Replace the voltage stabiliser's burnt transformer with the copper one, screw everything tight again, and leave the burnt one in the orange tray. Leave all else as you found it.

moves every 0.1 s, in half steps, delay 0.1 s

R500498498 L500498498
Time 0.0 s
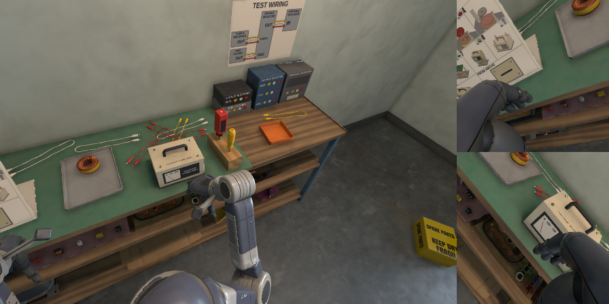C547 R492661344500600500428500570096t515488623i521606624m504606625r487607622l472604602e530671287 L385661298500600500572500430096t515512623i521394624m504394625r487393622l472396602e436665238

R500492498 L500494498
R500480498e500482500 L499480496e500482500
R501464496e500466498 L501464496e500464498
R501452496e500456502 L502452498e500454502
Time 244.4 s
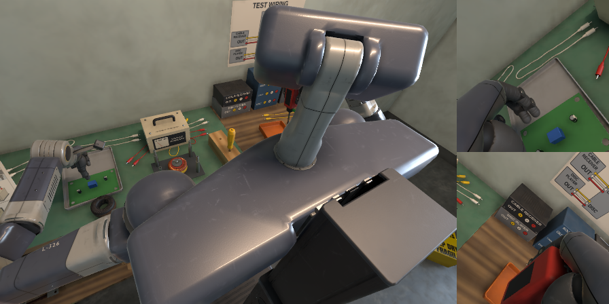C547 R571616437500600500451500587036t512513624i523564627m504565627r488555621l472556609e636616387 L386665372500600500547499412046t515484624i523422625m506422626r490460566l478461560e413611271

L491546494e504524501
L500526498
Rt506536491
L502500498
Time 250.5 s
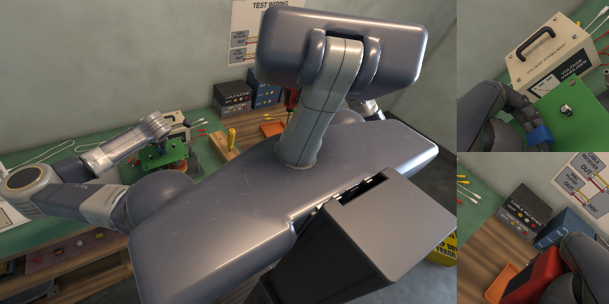C547 R571617438500600500451500587036t515513624i521564627m504564626r488555622l472556609e636616387 L452659401500600500544499410014t515471624i524442625m507442625r490458556l478458551e410607319

hold
L500498498502500500500
hold
hold
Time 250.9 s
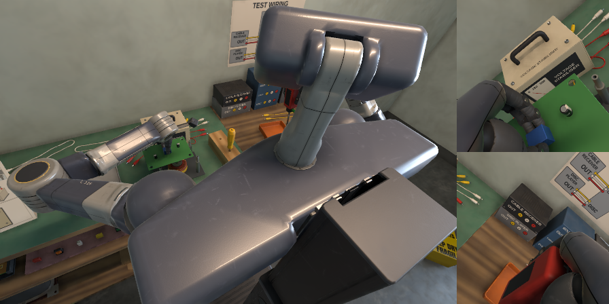C547 R571616437500600500451500587036t515513624i521564627m504564626r488555622l472556609e636616387 L454659401500600500544500410014t515471624i524442625m507442625r490458556l478458551e410607320

L520502508500502502500
L540506518499504504500t502478493m498513494r500499500
Rt502536491i499477491 L536512515
L520516508
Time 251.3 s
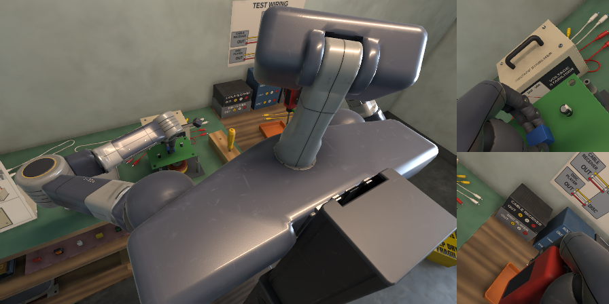C547 R571616437500600500451500587036t515513624i521564627m504564626r488555622l472556609e636616387 L460661404498600500542500409015t516471624i524442625m506442625r490457556l478458551e413608327

L508510500500502500500
hold
L499498496
hold
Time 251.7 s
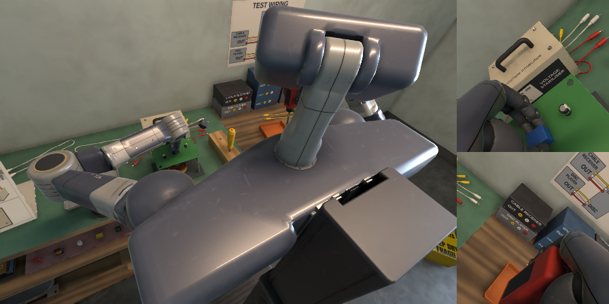C547 R571616437500600500451500587036t515513624i521564627m504564626r488555622l472556609e636616387 L461663405498600499541500409014t516472624i524442625m505443625r490457556l478458551e414609328

hold
L500500498502504498500
L498504498501508496500
Rt503536491 L498506498e496498493
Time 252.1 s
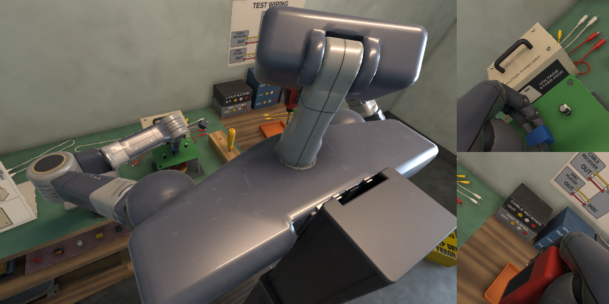C547 R571616438500600500451500587036t515513624i521564627m504564626r488555622l472556609e636616387 L461663405500600500539500408014t516472624i524442625m505443625r490457556l478458551e413610326

L500508498
L500510498
hold
L499498496
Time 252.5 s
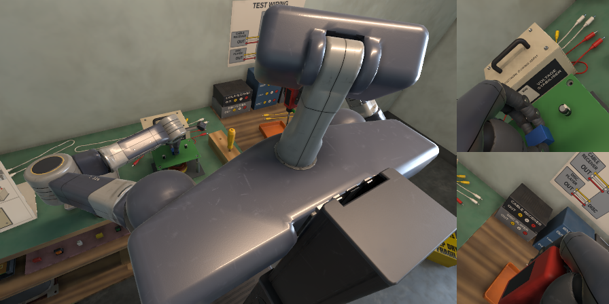C547 R572616437500600500451500587036t515513624i521564627m504564626r488555621l472556609e636616387 L461664405500600500538500408014t516472624i524442625m505443625r490457556l478458551e413610326

hold
Lt500477493
hold
hold
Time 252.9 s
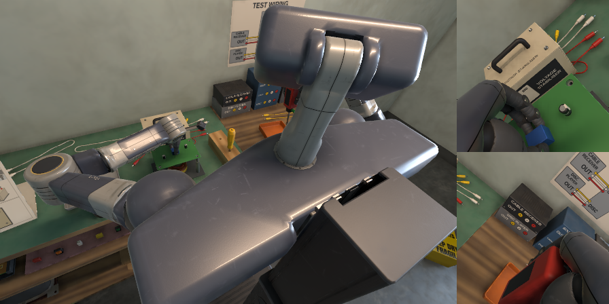C547 R571617438500600500451500587036t515513624i521564627m504564626r488555621l472556609e636616387 L461664405500600500538500408015t516472624i524442625m505443625r490457556l478458551e413610326

hold
L500492498
L500488498
L500490498
L499494496500500500500
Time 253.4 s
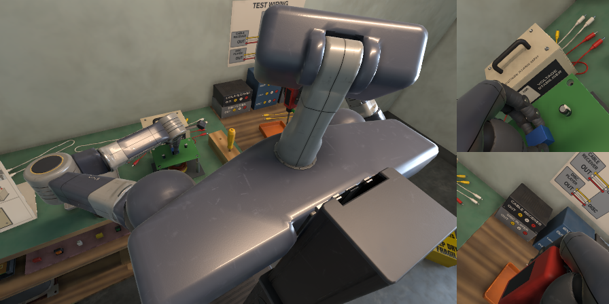C547 R571616437500600500451500587036t515513624i521564627m504564626r488555621l472556609e636616387 L461663405500600500538500408015t515472625i524442625m505443625r490457556l478458551e413609326

hold
L500498498
L500500498
L502504498498498500500
